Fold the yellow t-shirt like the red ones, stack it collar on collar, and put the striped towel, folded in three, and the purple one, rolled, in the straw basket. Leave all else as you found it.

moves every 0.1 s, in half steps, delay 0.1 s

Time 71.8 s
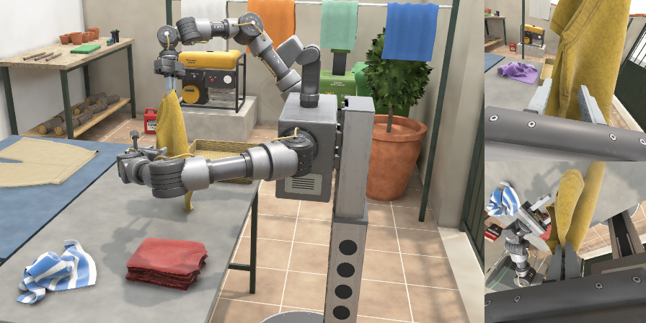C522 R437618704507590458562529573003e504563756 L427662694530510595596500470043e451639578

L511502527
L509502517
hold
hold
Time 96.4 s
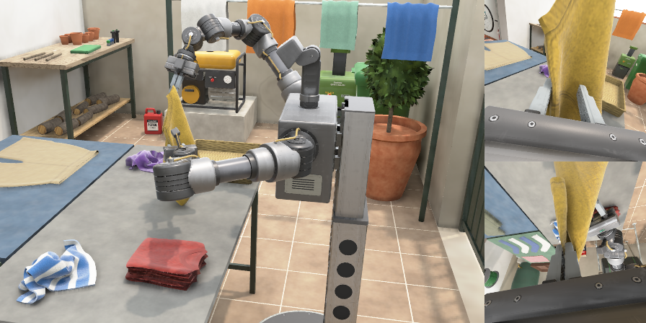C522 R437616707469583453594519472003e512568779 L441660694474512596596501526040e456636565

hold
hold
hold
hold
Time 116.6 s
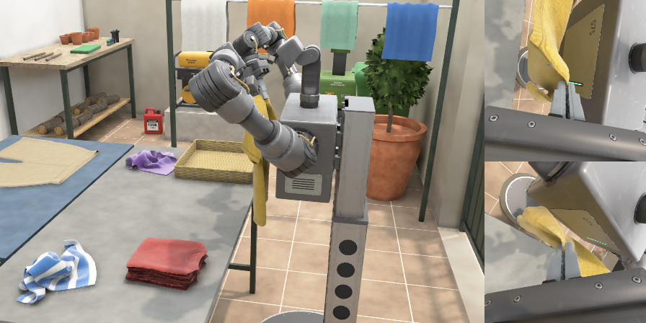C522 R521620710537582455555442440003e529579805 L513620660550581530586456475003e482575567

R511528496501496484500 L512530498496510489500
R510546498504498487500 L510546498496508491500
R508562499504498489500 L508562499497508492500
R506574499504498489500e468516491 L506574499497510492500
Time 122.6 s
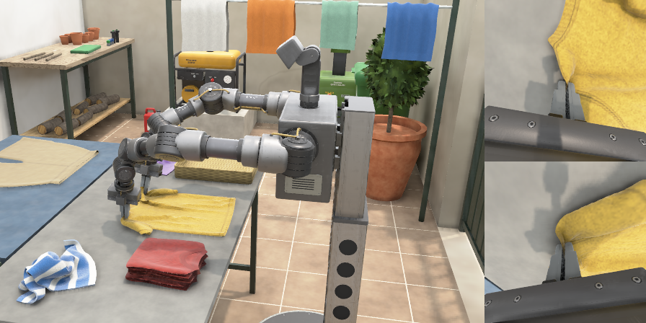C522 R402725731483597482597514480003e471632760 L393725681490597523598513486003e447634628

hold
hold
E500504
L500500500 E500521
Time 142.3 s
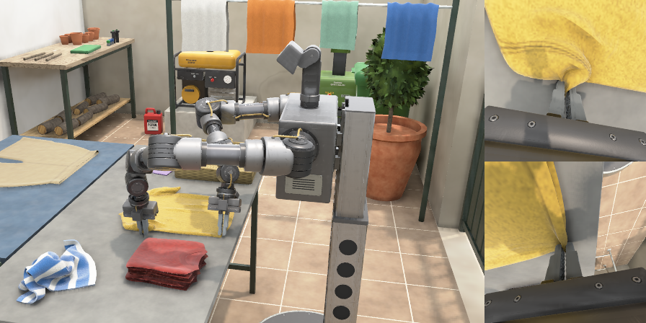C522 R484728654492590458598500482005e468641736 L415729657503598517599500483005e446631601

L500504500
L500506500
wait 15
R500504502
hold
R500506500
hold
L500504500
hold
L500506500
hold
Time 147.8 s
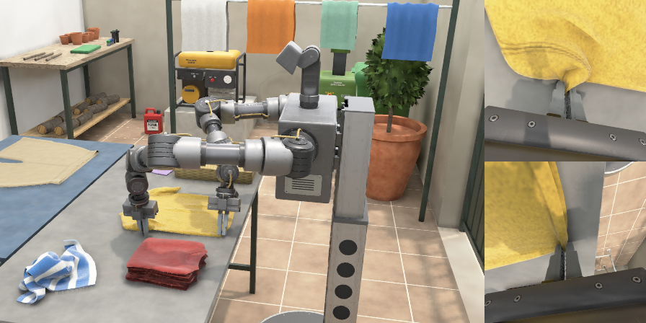C522 R484727654493590458599500483005e468640738 L415727657503599516598500482005e446629601

R500476510496500501500 L503458516
R500478512494498501500 L503458520496500501500
R500478512492500501500 L504462522494500501500
R503478516492500501500 L505464528494500503500
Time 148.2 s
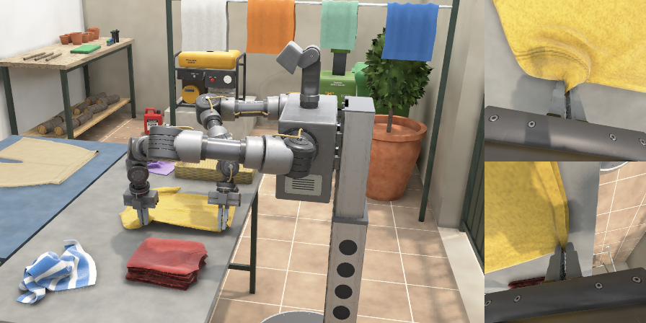C522 R484722656492588454599500483005e468638743 L416718661502599514598500482005e446623605

R504480522492500501500 L506462532495500505500
R505482526490500502500 L508466535495500507500
R505484528490500500500 L507470539495500507500
R505488528490500500500 L507482541495500505500
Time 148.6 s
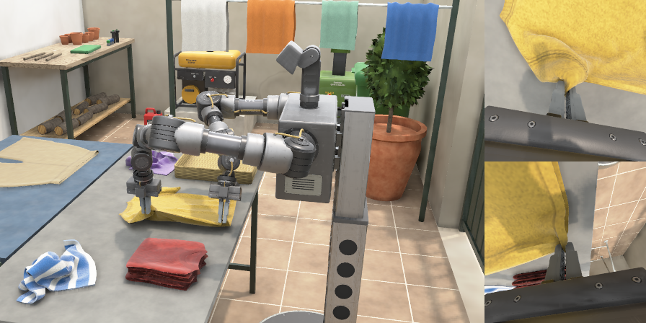C522 R484718661491585449599500483005e469638753 L417711667498599510598504482005e447618612

R505494528490500502500 L505490542493500505500e505488552
R505498528490500502500 L508496543495500505500e505492554
R505498528490500502500 L508498545495500507500e507494554
R507500527492500501500 L508500545495500507500
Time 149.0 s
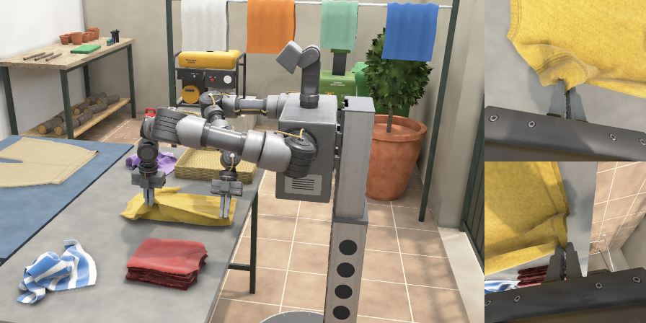C522 R485717667490581443599500483005e472642764 L418709676495600506598506482005e448616622

R505500526492500501500 L508500547495500507500
R505500526490500502500 L510502547495500505500
R505500526490500502500 L510504545495500507500
R505504528492500501500 L508506545495500507500
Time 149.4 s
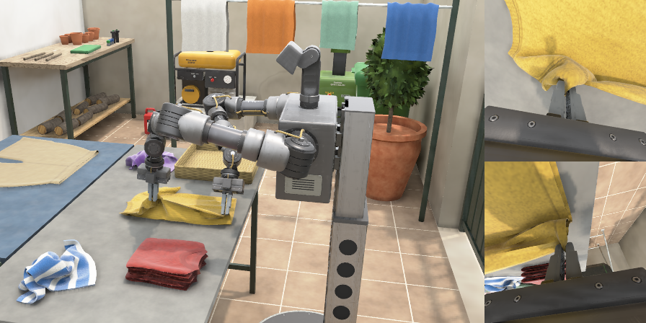C522 R487717672489577438599500483005e476648775 L420709686490600502598510482005e450617634

R505508526492500501500 L508512543495500507500
R504512524492500501500 L507520541495500507500
R504514524492500501500e533532549 L507524541495500509500
R504516524492500501500e535530547 L507526537495500509500
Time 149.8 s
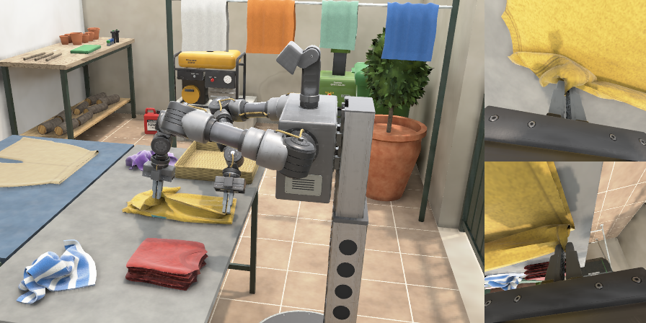C522 R487718677488574433599500483005e483654786 L422712695485599498597514482005e453620645

R504516522492500501500e536532542 L506528533495502507500
R503518520492500501500e535532538 L505532530495502507500
R503516518494500501500e532528533 L507534527497500507500
R503516516494500501500e529522527 L504534524497500505500
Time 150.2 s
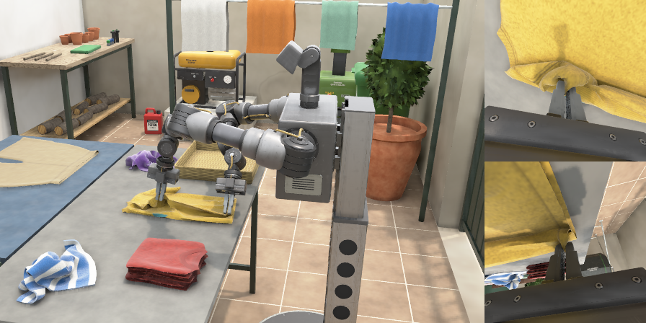C522 R488722682487570429599500483005e490660794 L423718702480598495596519481005e457626654

R502514512e524520522 L503532518499500504500
R501512508496500499500e519516515 L502524512
Re512512508 L501514504498500502500
R500504500 L500508500
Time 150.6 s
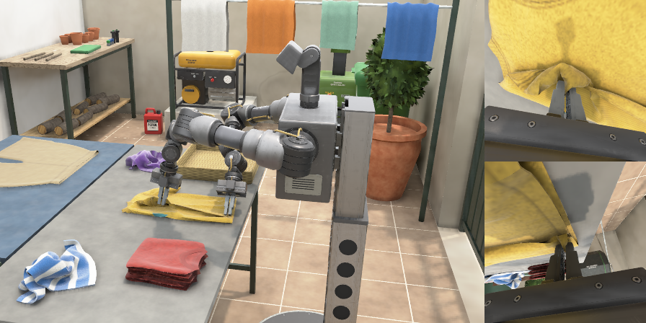C522 R489725684488567427599500483005e494664797 L424724705478597494596521481005e459630658

hold
L500500500
hold
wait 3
R502496498 L500494498
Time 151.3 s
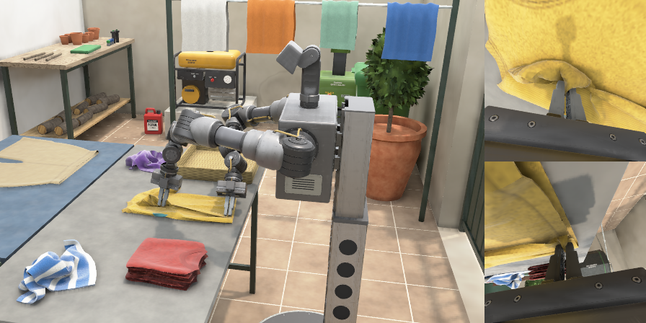C522 R489725684488567427599500483005e494664797 L424725705478597493596521480005e459630659

R501492496502500500500 L499486494502500498500
R500486490504500501500 L496476489504500497500
R500482486506500501500 L493468481503500495500
R498478480506500499500 L492462475505500495500
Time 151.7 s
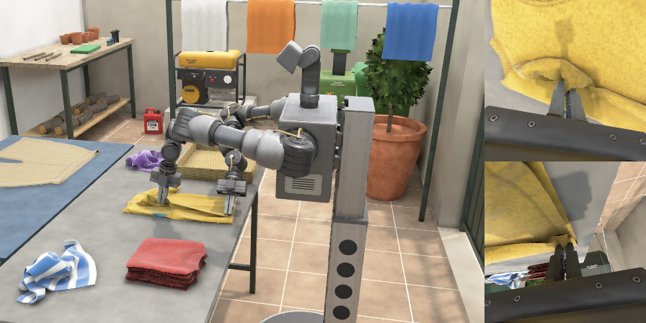C522 R489722683487569429599500483005e491661794 L423720703479598495596519481005e457627655

R500478478508500499500 L491458473505500493500
R500480476508500499500 L490460469505500493500
R498482476508500499500 L488464468505500493500
R498486476508500499500 L488472466505498493500e486476456
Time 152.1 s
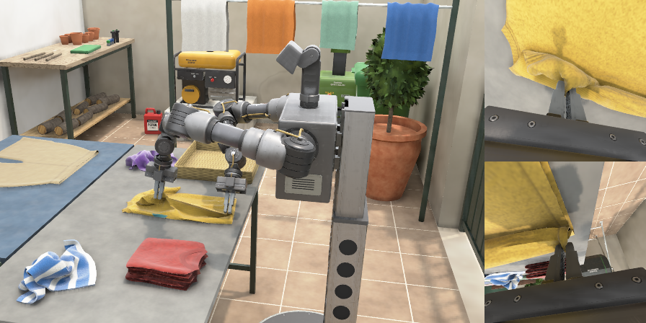C522 R488718678488573432598500483005e483654786 L421712697484599498597515482005e454621646

R498490476510500498500 L487478464505500493500e488476457
R497492474510500498500 L485480460507500493500
R495494474510500498500 L482482456507500493500
R497494472510498498500e471458440 L479484453507500493500
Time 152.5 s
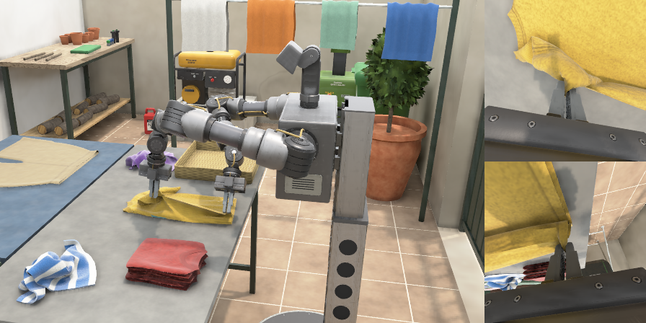C522 R487716673488577438598501482005e476647775 L418708689489599502598511483005e451617636

R497496472510498498500 L481486453505500493500
R497496472510500498500 L481490453505500493500
R497498472510500498500 L481492453507500493500
R497500474510500498500 L483496452507500493500
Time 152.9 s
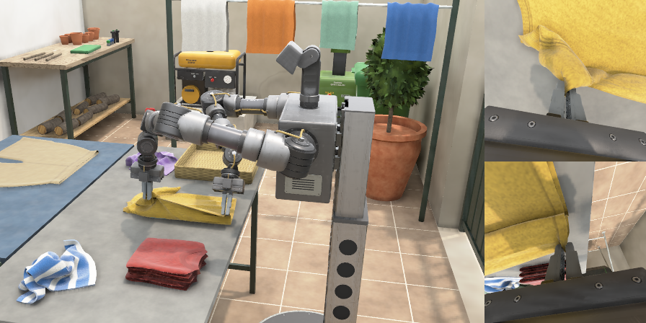C522 R486716667489582443599501483005e471640762 L414706679495600506598506482005e449616625

R497500472510500498500 L483500450505500495500
R497504472508500497500 L485508450505500495500
R497508474508500497500 L485516450505500495500
R498512476508500499500 L485522452505500495500
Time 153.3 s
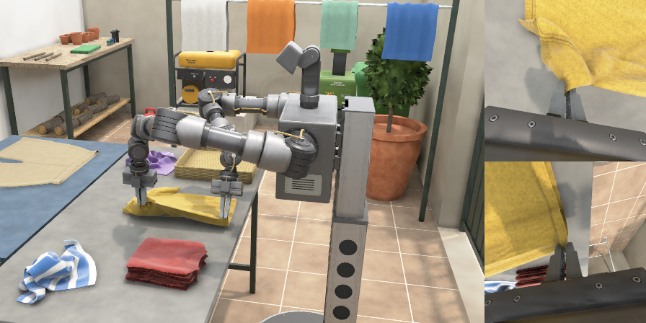C522 R485716662490585448598501482005e469636752 L411707669499599511598503482005e447617614

R499514474508500499500 L486524454505500495500
R500516476508498497500 L489526459
R500518480508498497500 L492530465504500497500
R501518484508500499500 L499532472504500497500e498516476
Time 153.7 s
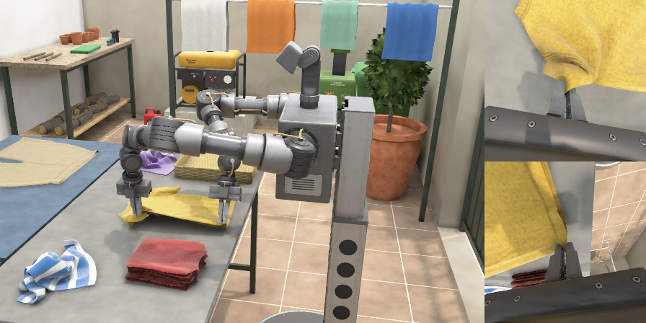C522 R484719657491588453599501483005e468636743 L409713660502599514598500482005e446621607

R501518486506500499500 L506534475504500499500
R501520484504500497500 L515538479
R500522486504500497500 L520542478502498500500
R500520490 L524540484504498499500
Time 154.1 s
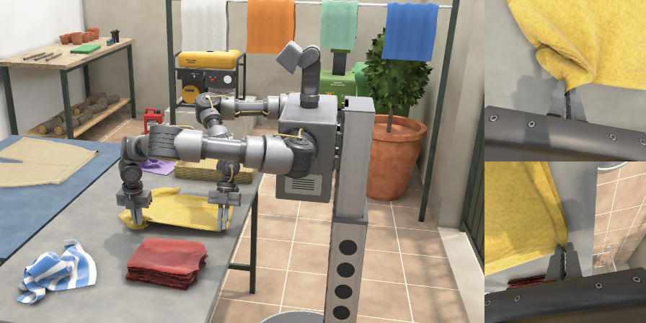C522 R484723654492590457598501482005e468638737 L412720655503599516598500482005e446625601

R501518492504500499500 L524536488
R499514494 L519526495
R500508498 L512516498
L506508499
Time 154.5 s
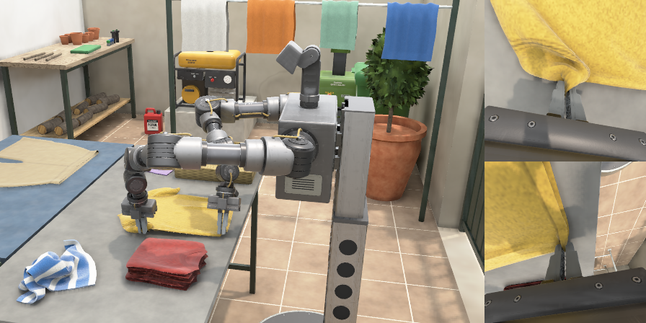C522 R484726652492591458598501483005e468639734 L415726653503598517599500483005e446629597

hold
R500500500
hold
R500500500500500500530 L500498500500500500540
R500500500 L500498500500500500540
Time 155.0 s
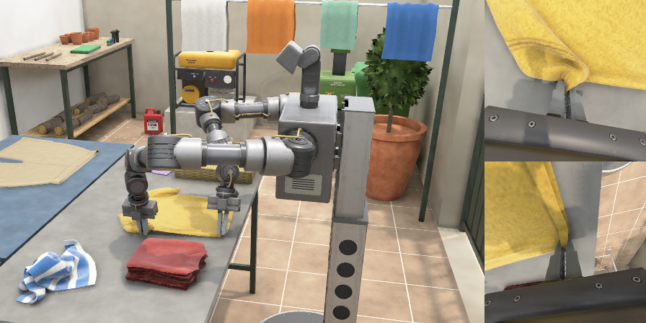C522 R484726652492591458598501483005e468640735 L416726653503598517599500483005e446629597

L500500500500502500540
L502500500500502500533
hold
hold
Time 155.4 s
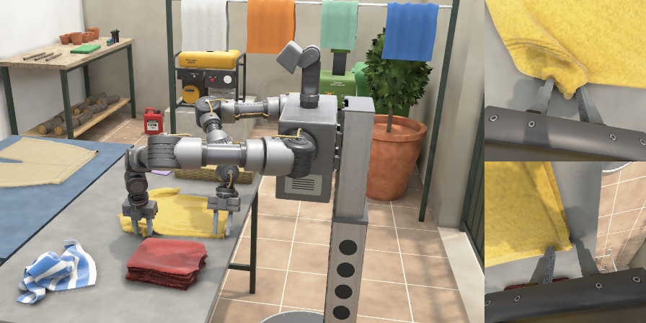C522 R484727652492591458598501483035e468640735 L416726653503598517598500482050e446629597

hold
hold
R500494502502500500500 L500494500
R500486502 L500484500
R503472504504500499500 L500468498498498500500
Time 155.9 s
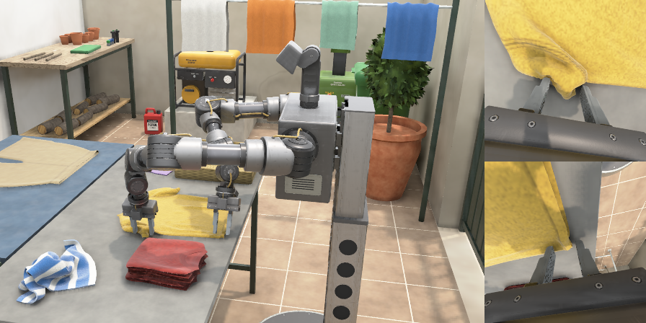C522 R484725653492591459598501482035e468638734 L416725653503598517598500482050e446628596

R503464506506500497500 L500458498496500501500
R503462506508504497500 L500458500494504501500
R501470506509510494500 L500466500494510501500
R501476504508520490500e503464481 L500476500496520503500e503470516
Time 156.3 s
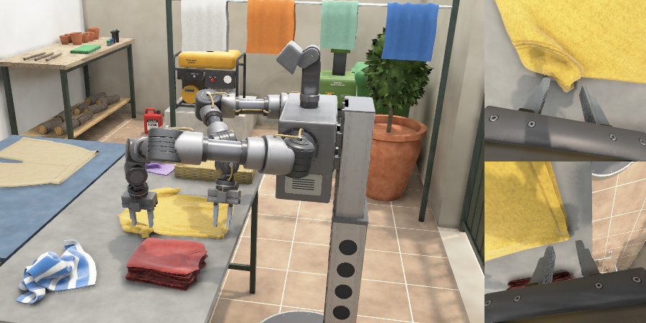C522 R484718654493593464598499479035e468630732 L416717653503599514598500480050e447623597

R499482504508528486500e503468485 L500482498498530502500
R501486504508532486500e503482483 L500486500498534502500
R501486504508534486500e503484485 L500488500498536502497
R501486504508534486500e503486485 L498488502496536503500
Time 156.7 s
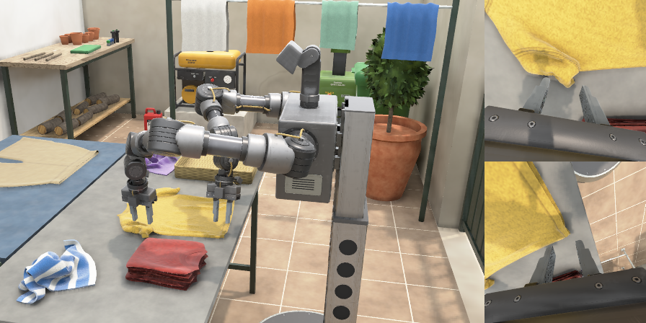C522 R484715654495595470590491458035e469626729 L416714653504599512591501457050e447618600

R499488504508534486500 L498490500496536503500
R498488502508532486500 L498490500499534504500
R500488502507534484500 L498490500499534504500
R501490504508534486500 L498490500498534502500
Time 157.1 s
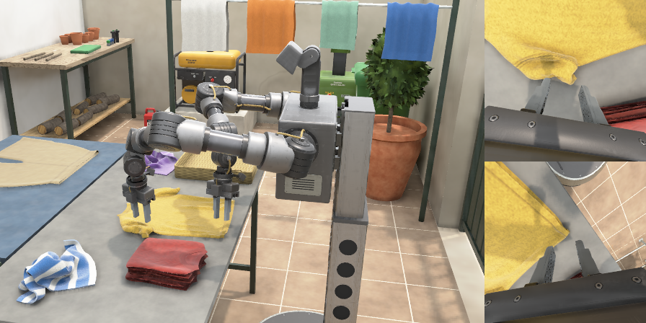C522 R484712655499597476576486437035e469624727 L415712653504599509577503436047e448615603

R501490504508532486500 L498492502498536502500
R499492504508532486500 L498492502498534502497
R498492502508532486500 L496492503498534502500
R498494502510534486500 L496492501497534505500e499500508
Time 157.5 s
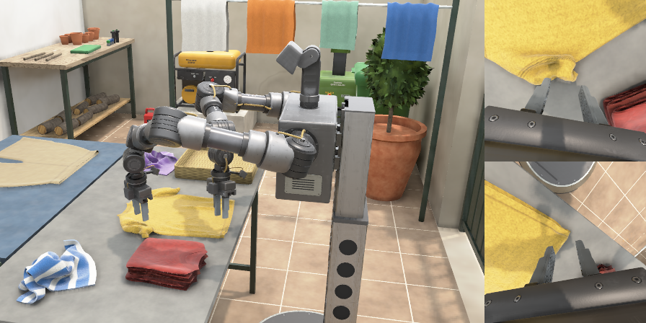C522 R484710656503598482557483420035e470623725 L414710653505600507558503419044e448612606

R498492502508534486500 L498494500497534505500e497508505
R498494502508532486500 L496496501498536502500
R498494502508532486500 L496496503498536502500
R498496502507534484500 L497496505498534502500e500498512
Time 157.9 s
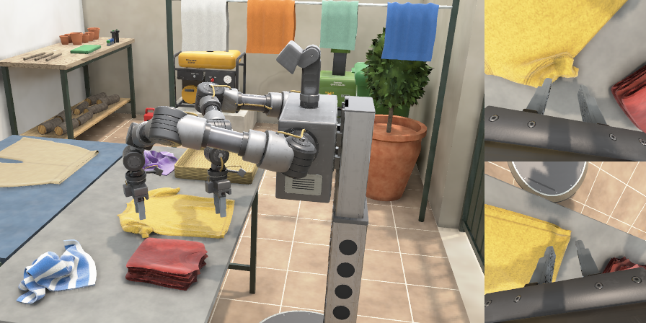C522 R483709656509599486535484408035e470623724 L414709654504600504535503407044e448612607

R498496502508534486500 L497494505498534502497
R496496503508534486500 L496496503498536502500e500502510
R498496500508532486500 L494498503497536505500
R496498501508534486500 L494498503499534504500
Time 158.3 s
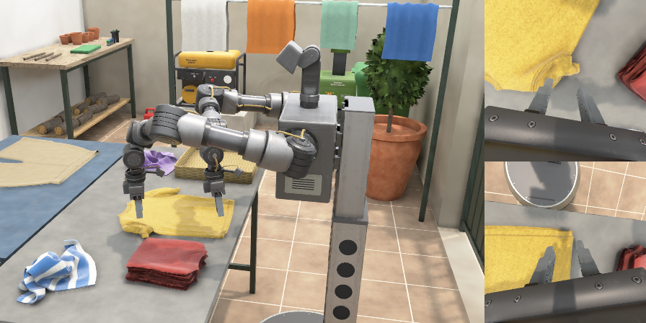C522 R483708657516598488510487401035e470625724 L413708654502600502511502401041e448612610

R498498500508532486500 L495498505498534502500
R498498502508530486500e500494500 L497498505498530502500
R498500502506526489500e502482498 L497500505498526502500e499502508
R498500500505518493500 L498500502498520502500
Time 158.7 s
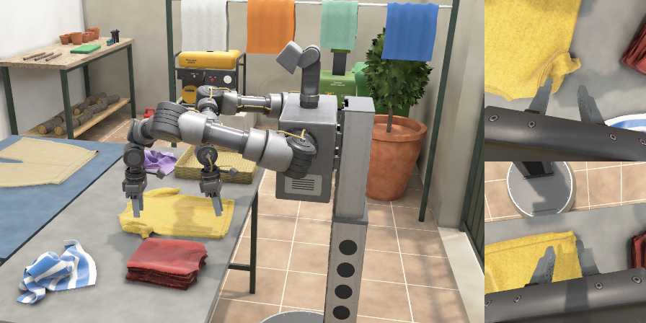C522 R482708657523597489487492401035e470624724 L412708655501600501489501401041e448611612

R500500500503510495500 L500500500498512502500
Le499504496
R500500500500502500500 L500500500
hold
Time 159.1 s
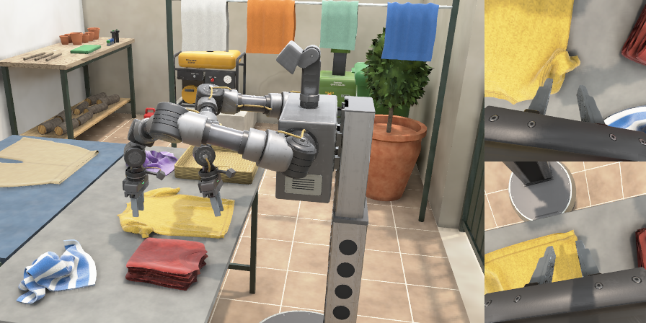C522 R482708657524596489482494402035e470624724 L412708655500600500483500401041e448612612

hold
R500502498 L502502498
R501506494 L505506493
R500514486 L510514488
R498522480502500500500 L513520483
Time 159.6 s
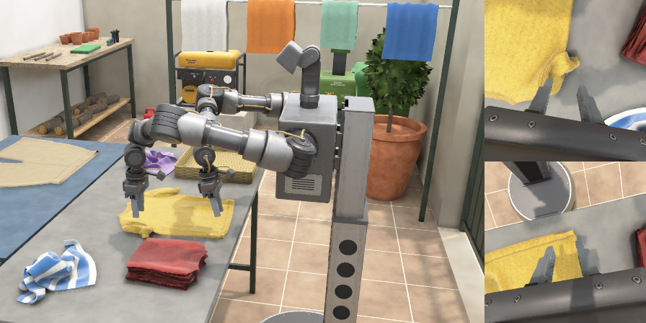C522 R482709656524596489482494402035e470625722 L412709654500600500483500401041e448613610

R500528476 L515528479502502498500
R500534476502500500500 L516534477
R499538482502500500500 L515538483
R500538488502500500500 L510538490
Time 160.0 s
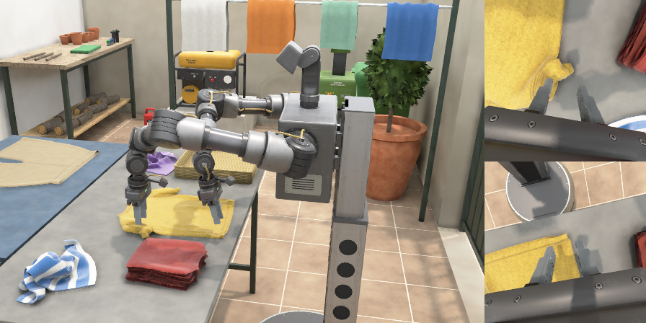C522 R482715651525596491482495402035e471630716 L415715650501600500482501402041e447617605

R501538496502500500500 L506540497
R502538498 L506542499
R502536500 L504536499e495538493
R502530500 L502530500
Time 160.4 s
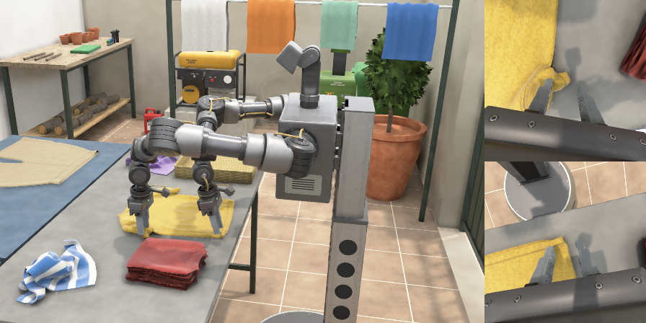C522 R482723650525596492482496402035e471635713 L417724649501600500482500402041e446623605

R500522500 L500524498
R500512500 L500514500
R500504502
hold
